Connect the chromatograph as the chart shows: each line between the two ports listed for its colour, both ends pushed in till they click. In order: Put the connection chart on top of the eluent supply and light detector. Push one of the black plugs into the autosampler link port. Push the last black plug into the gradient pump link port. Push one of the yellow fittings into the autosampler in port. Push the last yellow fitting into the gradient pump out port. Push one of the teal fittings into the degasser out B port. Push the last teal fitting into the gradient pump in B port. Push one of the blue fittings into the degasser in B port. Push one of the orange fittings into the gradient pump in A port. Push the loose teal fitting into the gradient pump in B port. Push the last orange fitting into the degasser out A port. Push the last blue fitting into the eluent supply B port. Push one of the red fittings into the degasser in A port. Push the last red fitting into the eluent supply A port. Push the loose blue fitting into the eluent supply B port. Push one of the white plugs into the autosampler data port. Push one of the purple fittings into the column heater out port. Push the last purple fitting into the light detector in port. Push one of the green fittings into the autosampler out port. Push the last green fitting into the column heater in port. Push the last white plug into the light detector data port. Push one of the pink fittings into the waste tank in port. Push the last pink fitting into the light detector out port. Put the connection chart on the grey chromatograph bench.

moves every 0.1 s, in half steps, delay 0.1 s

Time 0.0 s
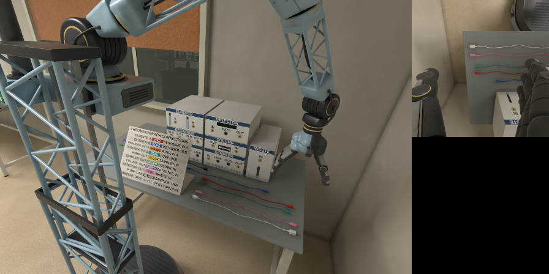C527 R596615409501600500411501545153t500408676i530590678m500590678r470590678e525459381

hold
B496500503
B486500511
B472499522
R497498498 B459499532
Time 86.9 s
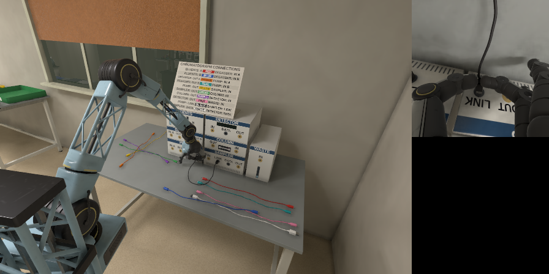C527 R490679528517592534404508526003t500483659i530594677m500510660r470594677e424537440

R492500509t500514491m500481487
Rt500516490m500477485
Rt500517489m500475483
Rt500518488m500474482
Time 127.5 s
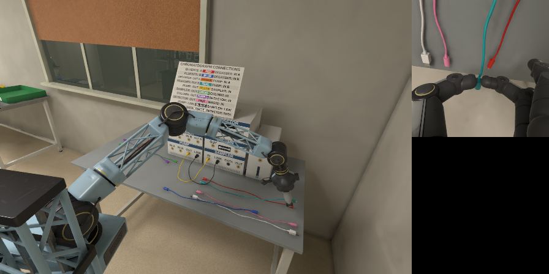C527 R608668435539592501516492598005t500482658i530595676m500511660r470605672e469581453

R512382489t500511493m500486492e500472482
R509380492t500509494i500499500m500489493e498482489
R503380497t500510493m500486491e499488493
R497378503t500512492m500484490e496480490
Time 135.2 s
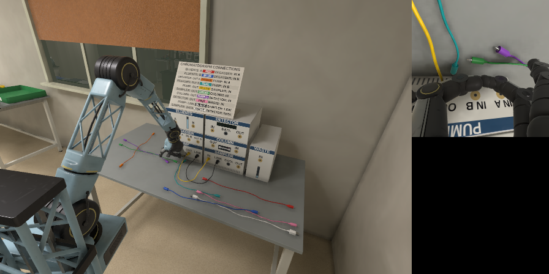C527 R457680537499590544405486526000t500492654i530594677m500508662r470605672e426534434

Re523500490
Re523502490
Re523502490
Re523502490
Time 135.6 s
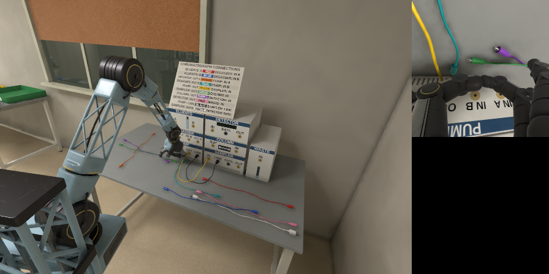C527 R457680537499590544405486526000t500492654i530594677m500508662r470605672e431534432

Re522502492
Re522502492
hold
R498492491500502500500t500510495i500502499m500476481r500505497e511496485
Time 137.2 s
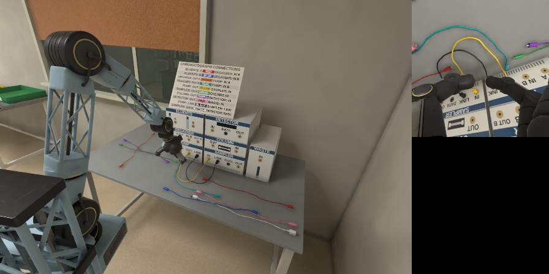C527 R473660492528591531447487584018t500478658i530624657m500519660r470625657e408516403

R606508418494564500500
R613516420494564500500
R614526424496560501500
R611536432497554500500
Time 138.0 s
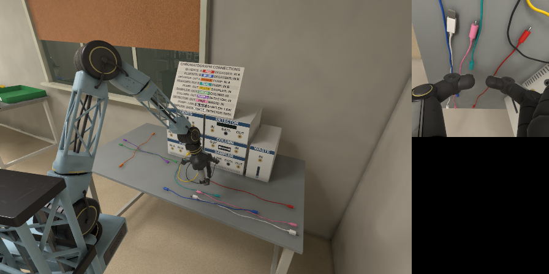C527 R515672463538592500521491597018t500478658i530625657m500519660r470625657e419526424

R521540490499512498500
R506522498
hold
hold
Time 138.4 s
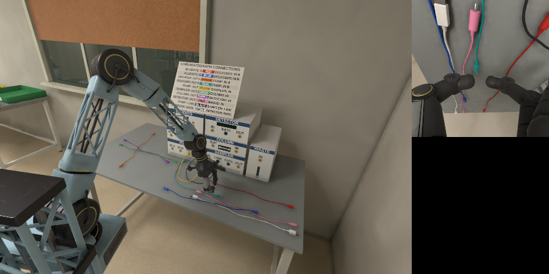C527 R519679461538592497528492596018t500478658i530625657m500519660r470625657e422530430

R500500500
R502506499
R503520497
R503538495501502502500
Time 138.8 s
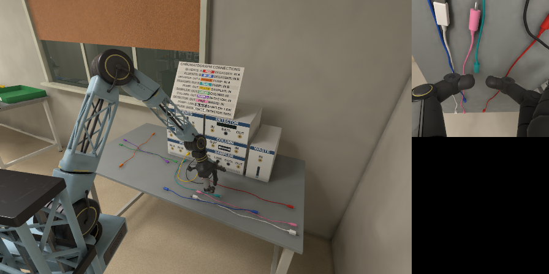C527 R519680461539592497528491596018t500478658i530625657m500519660r470625657e423531431

R503550495
R505552496
R502540499
R502528499
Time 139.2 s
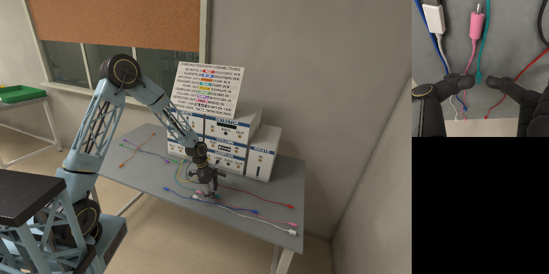C527 R520690460538593497529491595018t500478658i530625657m500519660r470625657e428536436

R500514497502500499500
hold
hold
Rt500498503
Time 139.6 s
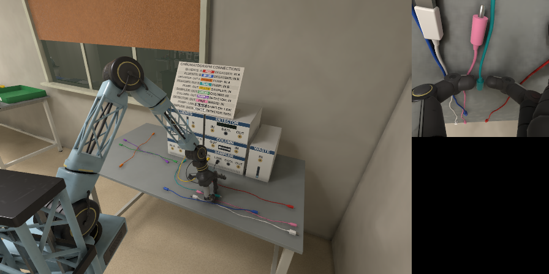C527 R520692459538592497529491595017t500480656i530625657m500519660r470625657e428536437

Rt500502502m500496500
Rt500503502m500495500
Rt500498502m500495500
R501508504m500495500
Rm500495500
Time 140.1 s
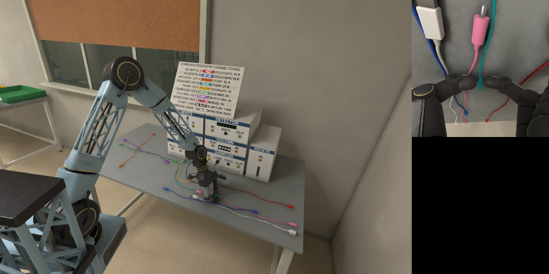C527 R520692459538592497529491595011t500480656i530625657m500514660r470625657e428536437

Rm500495500
Rm500495500
Rm500495500
Rt500499502m500499500
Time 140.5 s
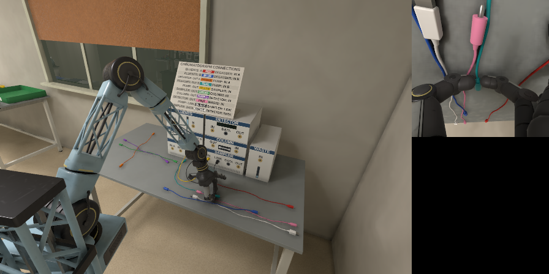C527 R520692460538592497529491595006t500479656i530625657m500509661r470625657e428536437

Rt500506499i500497503m500490493r500496503
Rt500512496i500493506m500481487r500493506
Rt500516493i500493506m500475482r500492506
Rt500516493i500492506r500492506
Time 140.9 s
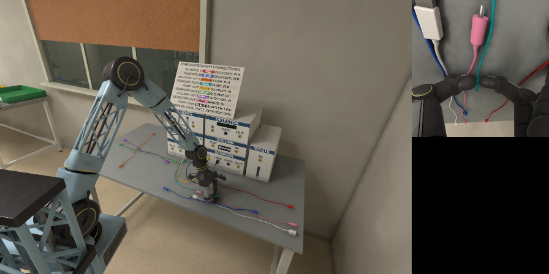C527 R520692459538592497529491595005t500480656i530620661m500509661r470619662e428536437

Rt500516493i500492506m500474481r500492506
R500502503t500517492i500492506r500492505
R500496503i500492506m500473480r500492505
R501488502i500492506r500492505
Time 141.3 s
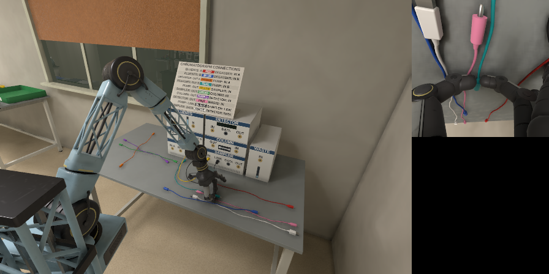C527 R520691460538592498529490595004t500482657i530615665m500509662r470609668e428536436

R500482500t500517491i500492505m500471478r500492504
R500476500t500515492i500492505m500473480r500492504
R501472502t500512495i500493504m500478485r500492504
R500466500t500508497i500492505m500483489r500494503
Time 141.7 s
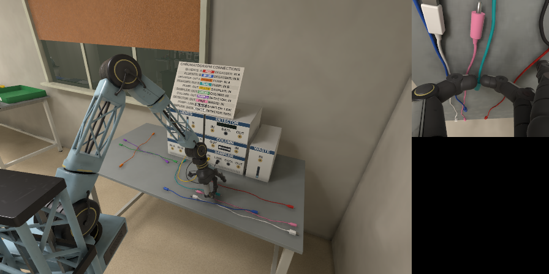C527 R520686460538592498529490595004t500483657i530605672m500510663r470599673e426533433

R500462500r500495503
R500468500i500496502r500496502
Ri500500499
hold
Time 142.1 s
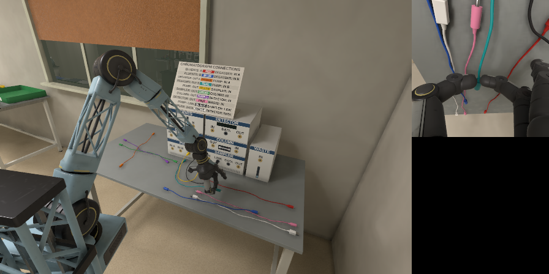C527 R520681460538592497529491595004t500482659i530599675m500509663r470594676e424530430

Rt500509495i500499500r500500501
Ri500496502r500501500
hold
hold
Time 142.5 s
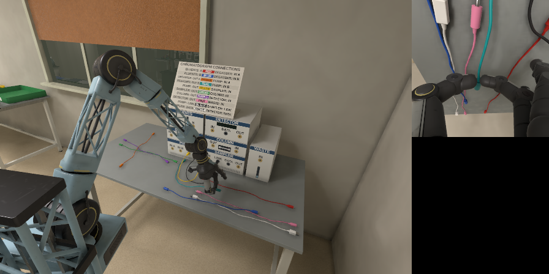C527 R520681460538592497529491595004t500482659i530597676m500509663r470594677e424531430

hold
hold
hold
hold
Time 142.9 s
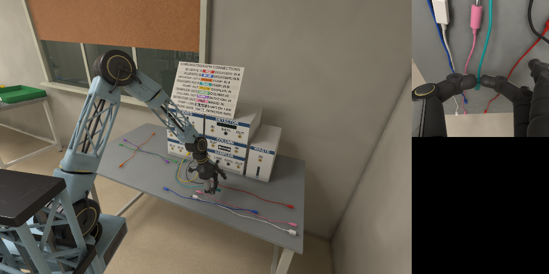C527 R520681460538592497529491595004t500482659i530596676m500509663r470595676e424531430

hold
hold
hold
R484484503
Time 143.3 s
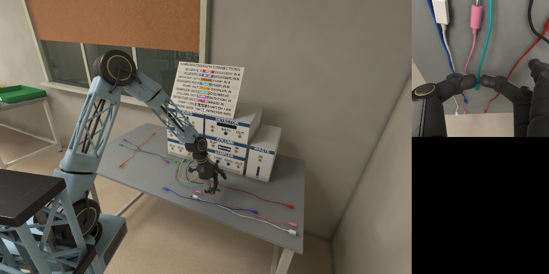C527 R520681460538592497529491595004t500482659i530596676m500509663r470595676e424531430

R466466506
R445444511
R433434511
R418426516t500511494i500499500m500481487e439456431
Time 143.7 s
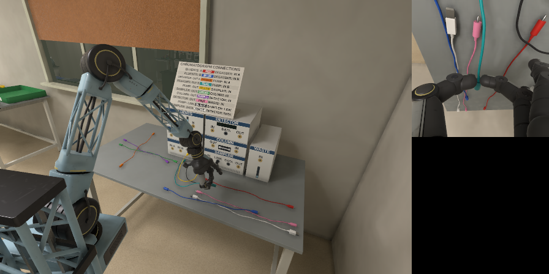C527 R509671462538592498529490595004t500482659i530596676m500509663r470595676e413524423

R411422520t500512493m500478485e450456413
R409422524t500514492m500476483e455460412
R406424526498498501500t500516491m500474481
R403426532498492501500t500517489m500472478
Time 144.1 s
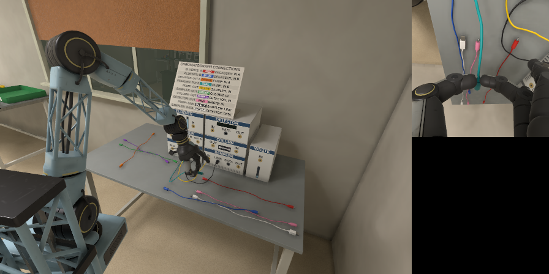C527 R490654466539592498528490595004t500482659i530595676m500509663r470595676e403516404

R402428530498488501500t500518488m500471477
R402430530500480500500
R402430530500474500500
R403430532498470501500
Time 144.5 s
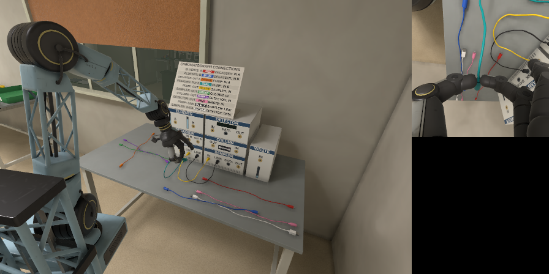C527 R469639473539592504515489598004t500482659i530595676m500509663r470595676e399511385

R401428533498468501500
R404426533500464500500
R409422532500462500500
R414416535500460500500
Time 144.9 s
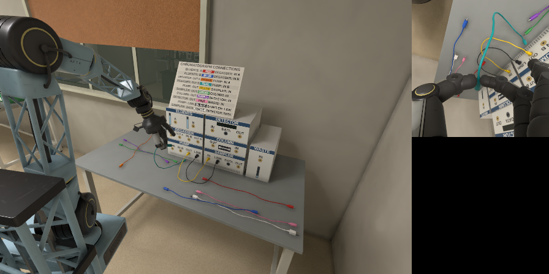C527 R449623480537592514489489599004t500482659i530595676m500509663r470595676e400510369

R420410536501458502500
R428408534501458502500
R438408533501458502500
R455414542501456502500
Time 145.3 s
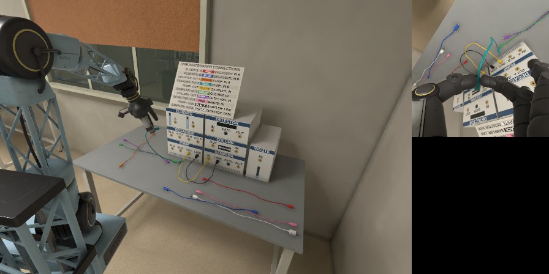C527 R434604487532591525460489591004t500482659i530595676m500509663r470595676e402510358

R473424551501454502500
R511476549501456502500
R548538540501458502500
R566572527503462500500
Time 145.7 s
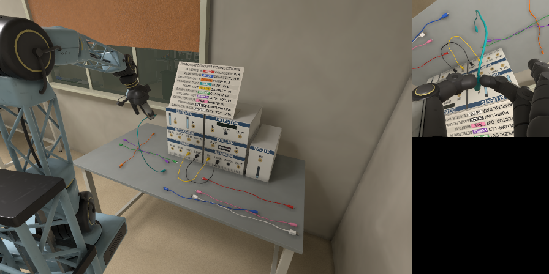C527 R434599496521592534433488573004t500482659i530595676m500509663r470595676e403510361

R565576517503466500500
R560572511503470500500
R557568511503474500500
R556564512503476500500
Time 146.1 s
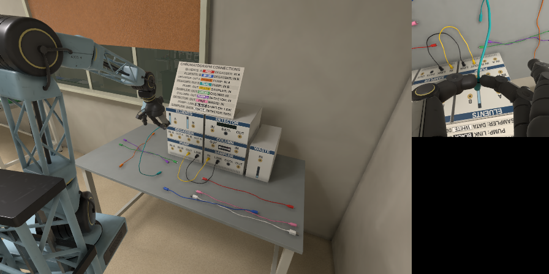C527 R447614500513591539418488556004t500482659i530595676m500509663r470595676e401510372

R555562511503476500500
R555564511501478502500
R553566512501480502500
R556566515503480500500
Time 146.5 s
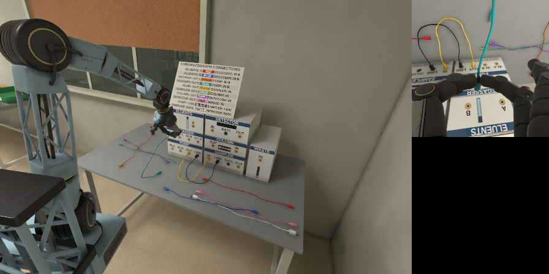C527 R458627503505591541410486542004t500482659i530595676m500509663r470595676e398512388

R561568521502480499500
R566570527502480499500
R568570539501484502500
R572568549501490502500
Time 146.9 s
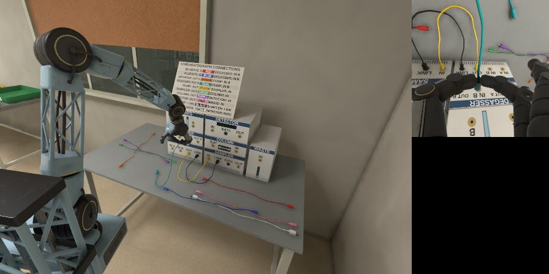C527 R471642509499591542405486529004t500482659i530595676m500509663r470595676e403518411

R569558557502494499500
R559546558502498499500
R544532550
R531524539
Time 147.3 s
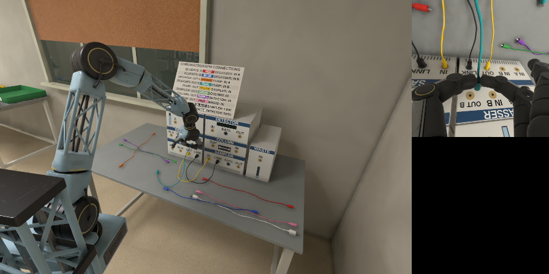C527 R484653520498591542405486526004t500482659i530595676m500509663r470595676e411527429

R520514525
hold
R501498502t500517489i500499500m500473480r500499500
Rt500513492i500497501m500478485r500497501
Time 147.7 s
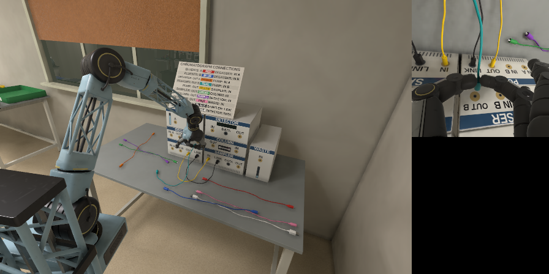C527 R486654524498591542405486526004t500482659i530594676m500509663r470594676e413529432

Rt500510494i500496502m500483489r500496502
R501500502t500509494i500498501m500484490r500498501
R508494512491498502500i500501500r500501500
R515488524483498505500r500502499
R514492528486498505500t500510494i500502499m500483489r500502499e497530545
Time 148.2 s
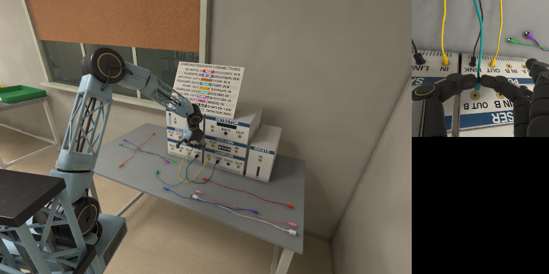C527 R488653525497592539405486526004t500482659i530592677m500509663r470592677e413532436

R510498520t500512493i500502499m500480487r500502499
R505502514i500501500r500501500
R505502512t500509495m500484490
R501502510
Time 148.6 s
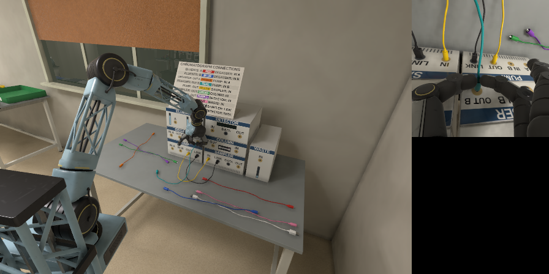C527 R489653529495594534405486526004t500482659i530594677m500509663r470594677e414535441

R498500510t500511494m500481488
R495498510t500512493i500500499m500479486
R495500510t500514491m500477483r500500499
R497500508t500516490m500474481
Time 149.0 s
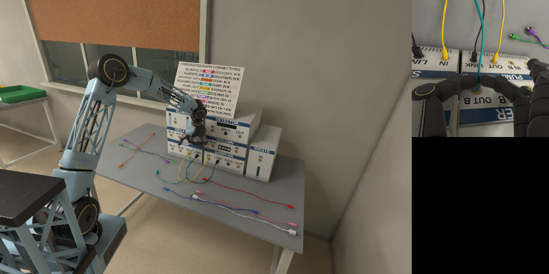C527 R489653530495594534405486527004t500482659i530594677m500509663r470594677e413535441

Rt500517489m500472479
Rt500518489m500471478r500501500
Rm500471477
hold
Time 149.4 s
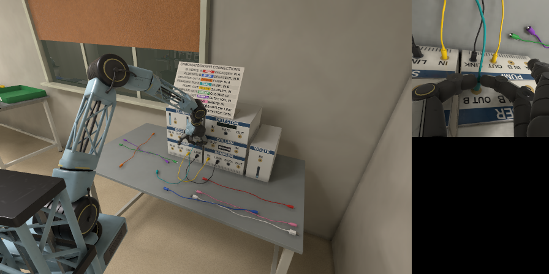C527 R489653530496594534405486527004t500482658i530594676m500509663r470595676e413535441

R497500505
R495498504
R498498507
R501500510
R502500514
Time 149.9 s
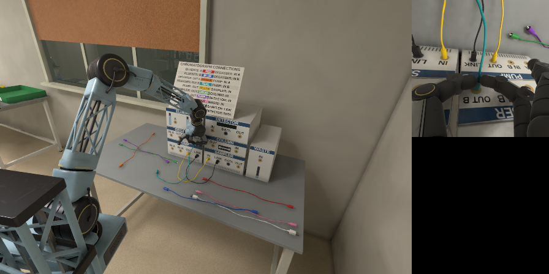C527 R489653530496594534405486527004t500482658i530594676m500509663r470595676e413536441

R503500516
R502500514
R501500513
hold
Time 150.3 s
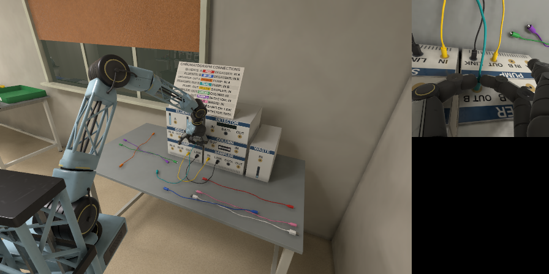C527 R490653531495594534405486527004t500483658i530594676m500509663r470595676e414536442

R500500516
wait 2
R499500508t500510495m500482489
R500500503t500501499m500498499
Rt500499500m500501500
